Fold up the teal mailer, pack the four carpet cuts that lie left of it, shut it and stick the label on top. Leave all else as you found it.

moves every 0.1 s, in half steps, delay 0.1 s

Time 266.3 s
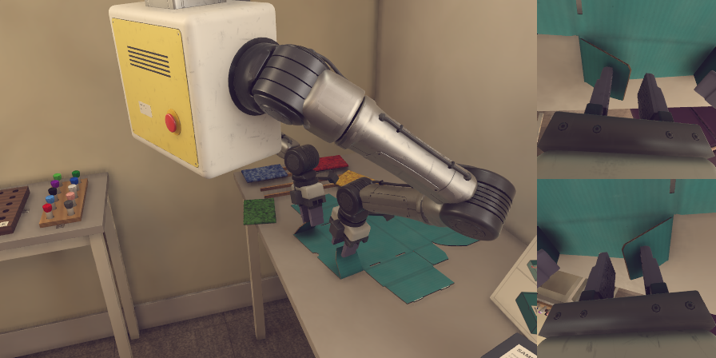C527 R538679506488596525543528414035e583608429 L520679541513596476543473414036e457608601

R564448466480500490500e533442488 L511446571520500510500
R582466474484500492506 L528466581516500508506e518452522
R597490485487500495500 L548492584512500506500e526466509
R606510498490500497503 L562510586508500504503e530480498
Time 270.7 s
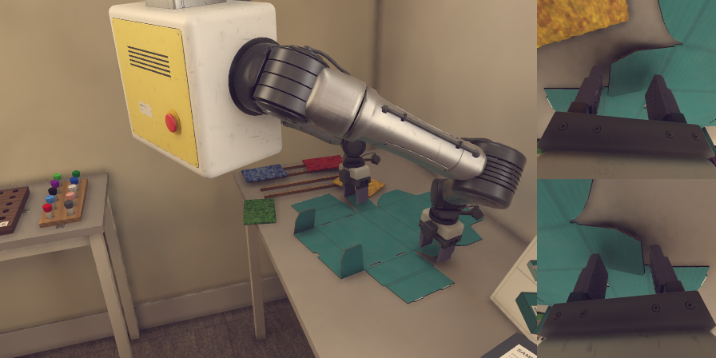C527 R596690510494599512545514412055e589599437 L558690586506599488545486412056e484604588

hold
R500500497
hold
hold
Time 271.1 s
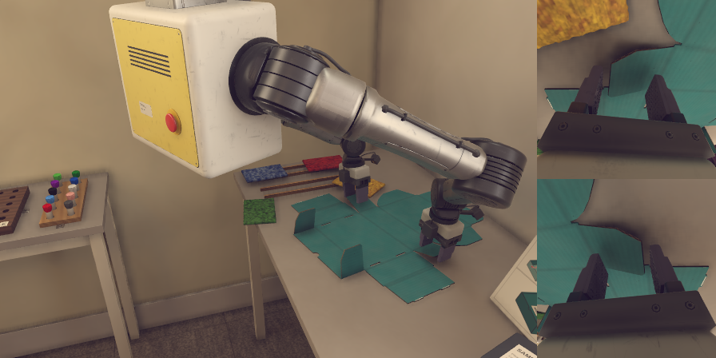C527 R597690510494599512545514412056e589598437 L558690586507599488545486412056e484604588

hold
R505508497517500510491 L499506506483500493491
R508514494532500517489 L498512511467500484489
R507514493527500513500 L497514510473500487500
R500508500513500505500 L502510499488500494500
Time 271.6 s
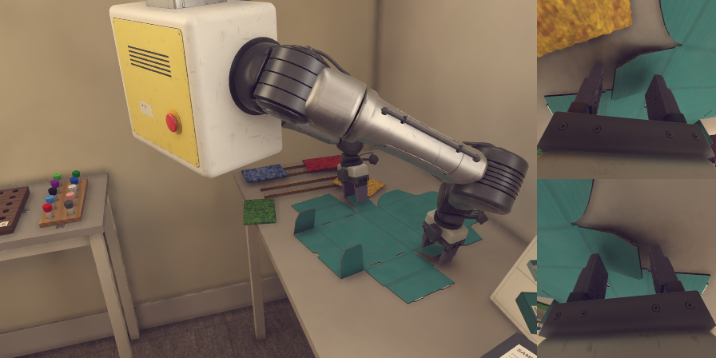C527 R598691510488596523543526414056e588600433 L558691588512596476544473414056e482606588

R497504510 L507504490496500498488
R493502515503500500490 L510500486499500498494
R492488516503500500500 L508488484498500497500
R492472516504500502500 L505472487496500498500
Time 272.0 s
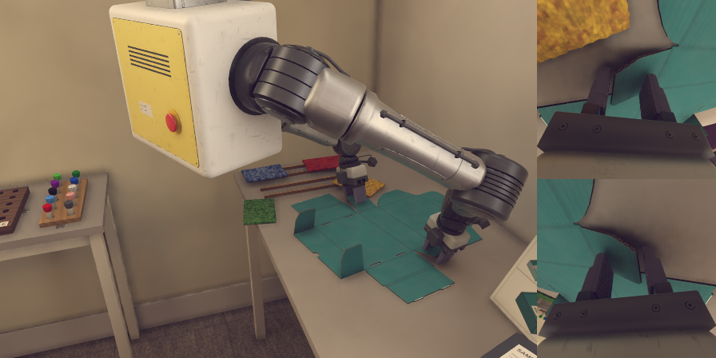C527 R597692511486595529543533416040e587602432 L559692586515595471543467416040e482608586

R490456527 L511456477e493478525
R482448540 L522446462
R472452554e512480531 L529452447
R467466563 L532466438
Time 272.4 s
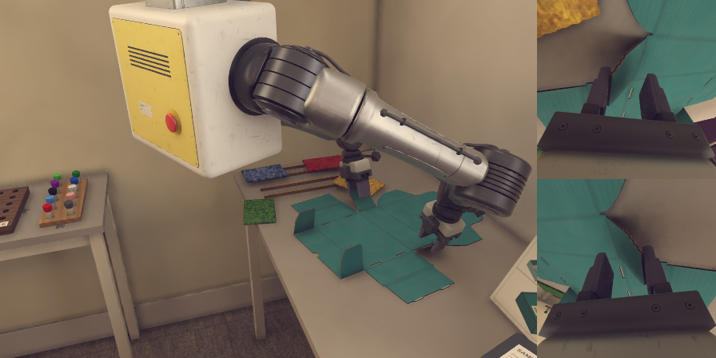C527 R595685515485594531542534416040e589599433 L561685582516594469543466416040e481604591

R466486566 L533486432
R468504562500500500495 L531504436500500500495
R474526550504500502500 L524526448496500498500
R481542538507500503500 L519542462493500497500
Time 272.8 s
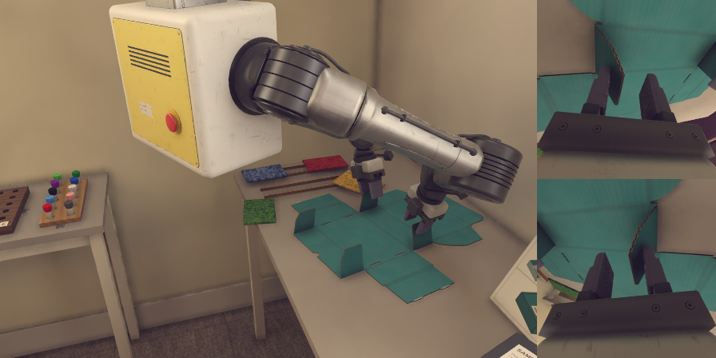C527 R589680528485594531543534416040e589599443 L567679570515594469543466416040e486604586

R486548525 L512550472
R489542515501500502500 L508544480499500498500
R495526506 L503526490
R498510501
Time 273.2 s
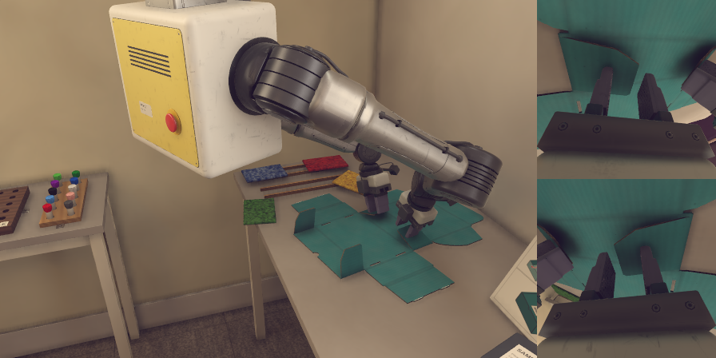C527 R584689536483593533542537417035e584605450 L571689561517593466542463417035e491609577

hold
hold
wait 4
R503500500
hold
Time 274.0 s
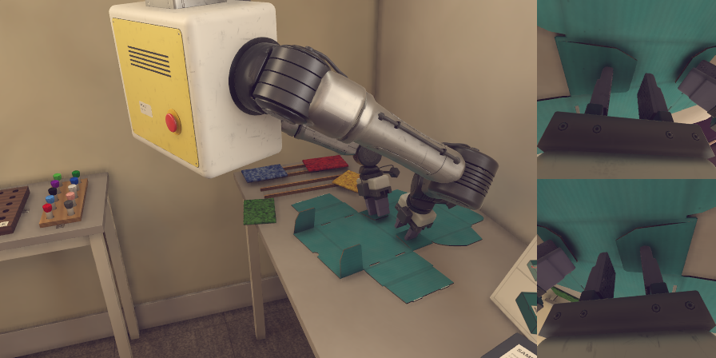C527 R584690536483593533542537417035e584606450 L571690561517593467542463417035e491609576

R501500502
hold
hold
R510456483488500494500e525462487 L491456519512500506503e494466543
R518414463479500488506e543432474 L480414537523500511507
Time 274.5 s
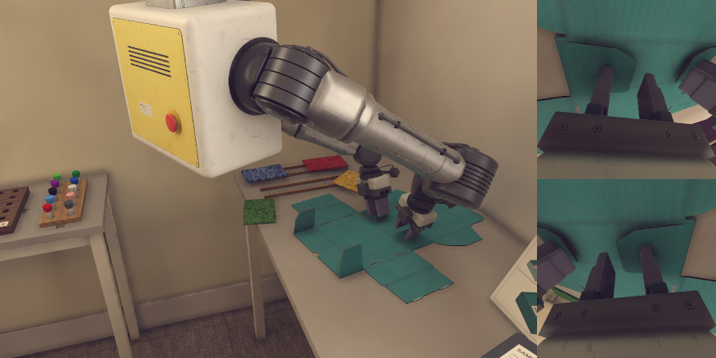C527 R584689536483593532542536417035e584606451 L571689561516593467542463417035e491609576

R517404448476500487500 L467404550525500511500
R502426434477500489514 L450424543522500514514
R484454416479500491500 L427454535518500512500
R475476407483500493519 L413476533516500508505
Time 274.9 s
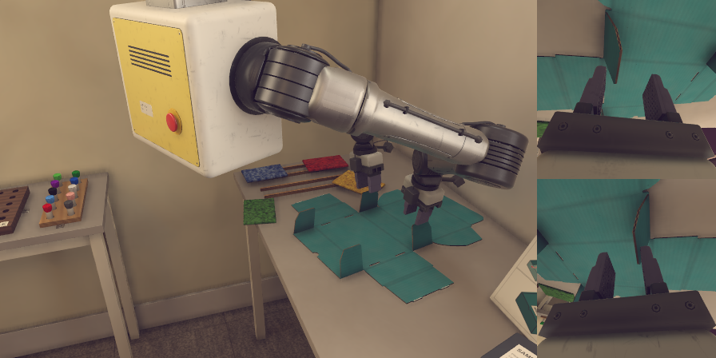C527 R587671524492598517544518412040e592593443 L563671570508598484545482412049e486597592

R474502401487500495500 L402502538512500506500
R473524394490500497504e499492427 L400522542508500504504e426492548
R484540391493500497500e494496426 L404540549505500504500
R495548393e489500427 L414546559
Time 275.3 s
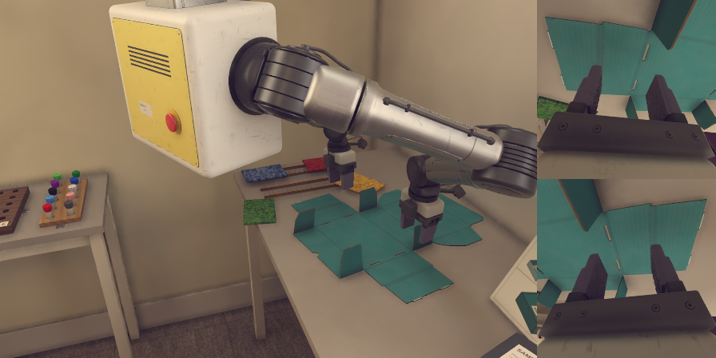C527 R582672505496600509545510411057e593589429 L545672577505600492545490411058e471593604

R506554395497500500500 L420552567501500502500
R508552401 L424552566501500502500
R506534437 L451536542
R502512479500500500503
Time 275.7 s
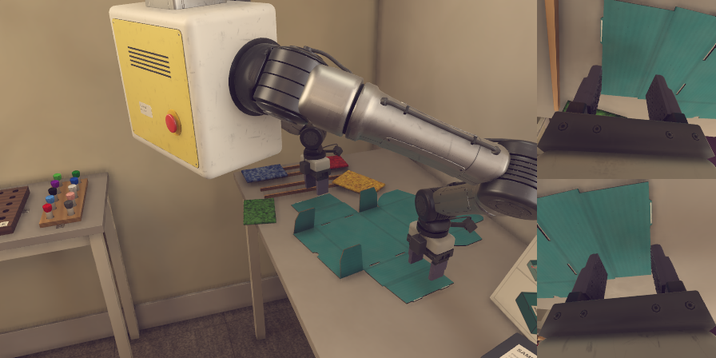C527 R582684481497600507545507411057e590590413 L526684592503600493545493411058e457595609

L504500502
R502498503
hold
L499500498
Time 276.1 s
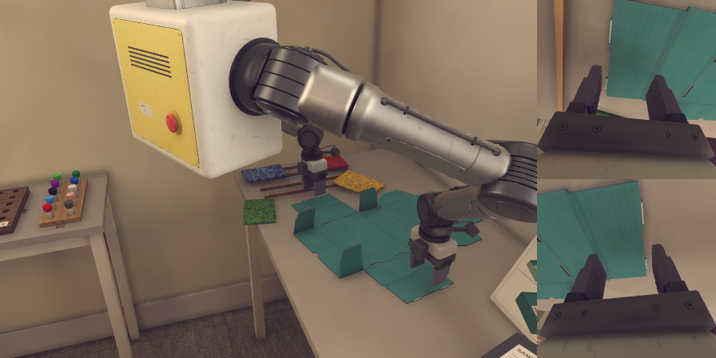C527 R583684480497600507545507411060e589590412 L525684593503600493545492411058e455596609

hold
hold
hold
R496532501 L500532500500502500500
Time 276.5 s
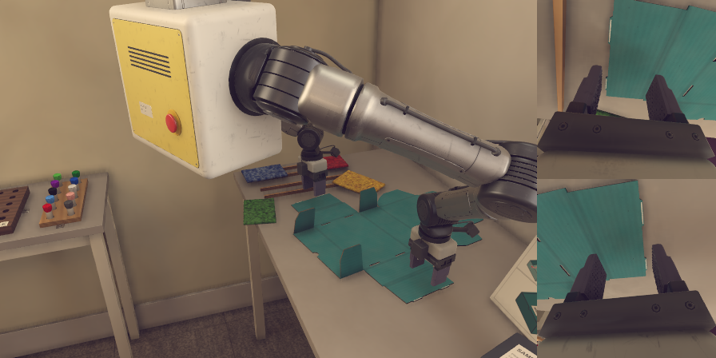C527 R583684480497600507545507411060e589590412 L525684593503600493545493411058e455596609

R492560503 L501560502
R491554501 L499554498
R497528502 L500528497
R497510510499502498500 L506510491
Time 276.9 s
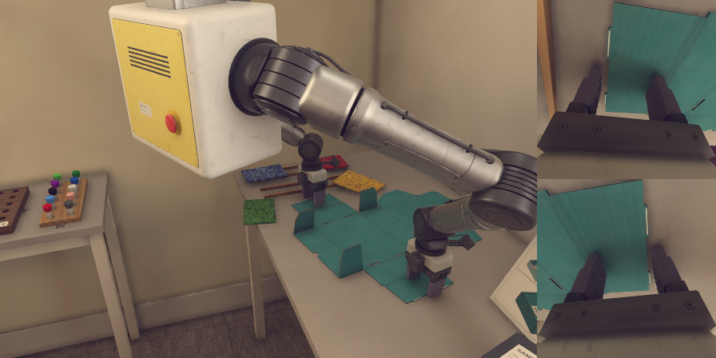C527 R581693481497600507545507411060e588595415 L525693593503600493544492411058e457601606

R494502516 L508502484e512498496
R491502519 L509502481
R494502512 L507502485
R494500512 L506500488
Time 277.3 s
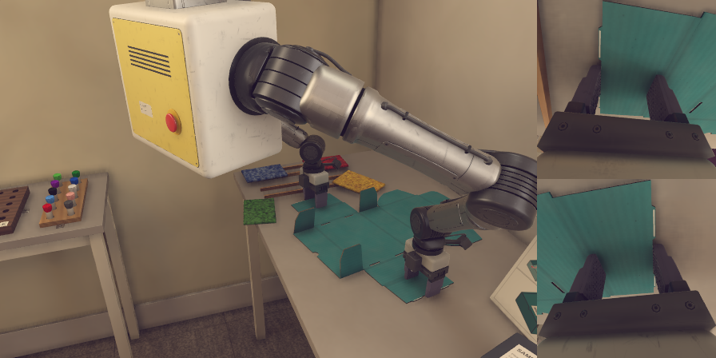C527 R581694482498600505544505410063e588596417 L526694591503600494545494411060e459601605

R494498512
R495494511 L505494489
R494488509 L505490489
R495478511 L506480488
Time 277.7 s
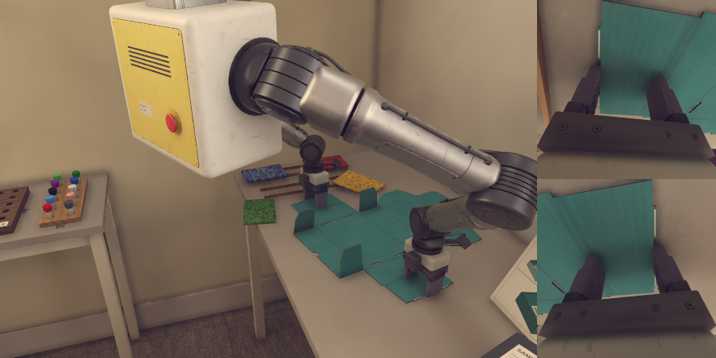C527 R581694482498600504544505410063e588596417 L526693591503600495545494411061e459601605

R495468513 L507470485
R491462519e510480500 L509462481
R487460524 L513460476
R485462530 L516464471
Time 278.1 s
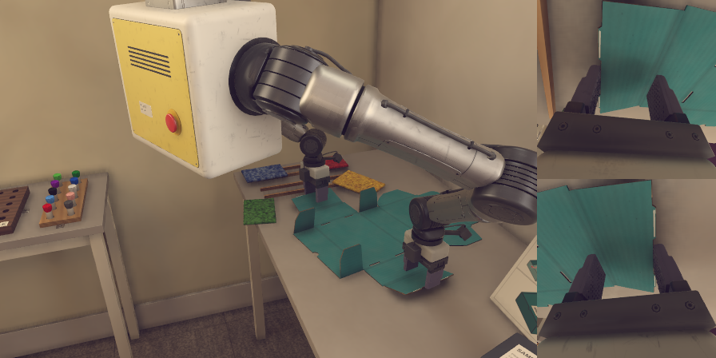C527 R580687484498600504544505410063e589593416 L527687590503600495545494411061e458598607

R483468534 L516468467
R483476534505500504506 L517476466496502498509
R485486528 L513488471
R495506511 L505508489
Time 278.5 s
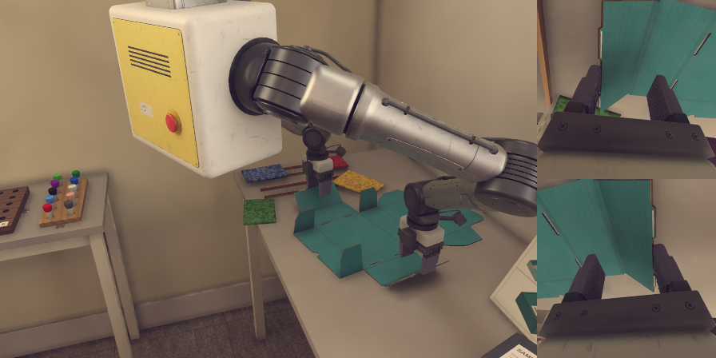C527 R578680488498600504544504410063e590591418 L529680586502600496545495411061e459595608

R504528492 L496528508
R509542481 L488542518
R510546480507500503490 L488546518495500496490
R510536480512500503500 L488536521489500495493e488512497
